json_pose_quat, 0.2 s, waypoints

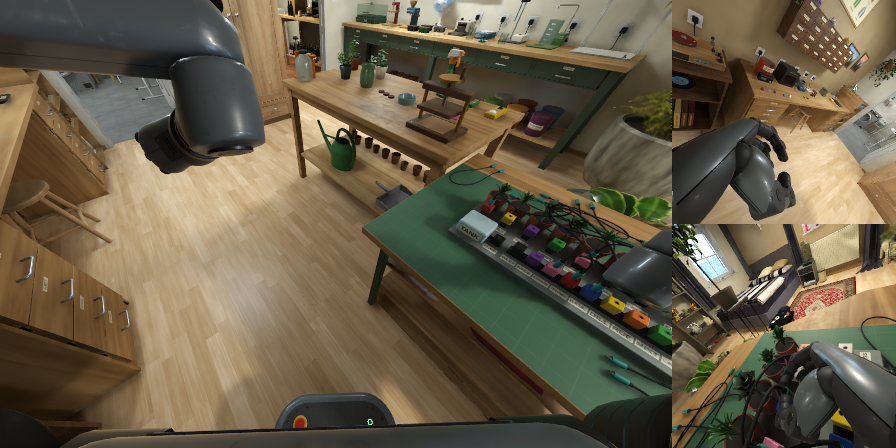R 365 -662 100, 71 -46 -53, -65 -73 -24, 0, tips 16 34 107, 25 56 109, 6 45 63, -14 43 56. L 507 242 345, 90 19 -39, 31 -91 27, 5, tips 17 -31 108, 25 -61 109, 6 -44 75, -13 -40 66. Base. Head -1 47. Camera 128 -1 525, 68 -2 -74, -3 -100 0
{"right": {"position": [0.365, -0.662, 0.100], "rotation": [0.071, 0.796, -0.363, 0.479], "gripper": 0.000, "thumb": [0.016, 0.034, 0.107], "index": [0.025, 0.056, 0.109], "middle": [0.006, 0.045, 0.063], "ring": [-0.014, 0.043, 0.056]}, "left": {"position": [0.507, 0.242, 0.345], "rotation": [0.026, 0.809, 0.209, 0.549], "gripper": 0.005, "thumb": [0.017, -0.031, 0.108], "index": [0.025, -0.061, 0.109], "middle": [0.006, -0.044, 0.075], "ring": [-0.013, -0.040, 0.066]}, "base": [0.000, 0.000, 0.000], "head": [-0.026, 0.828]}

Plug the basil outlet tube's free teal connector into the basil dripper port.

{"right": {"position": [0.366, -0.662, 0.099], "rotation": [0.070, 0.796, -0.364, 0.479], "thumb": [0.018, 0.041, 0.105], "index": [0.024, 0.048, 0.105], "middle": [0.006, 0.045, 0.064], "ring": [-0.014, 0.043, 0.057]}, "left": {"position": [0.508, 0.241, 0.344], "gripper": 0.004, "thumb": [0.017, -0.032, 0.107], "index": [0.026, -0.061, 0.109]}}
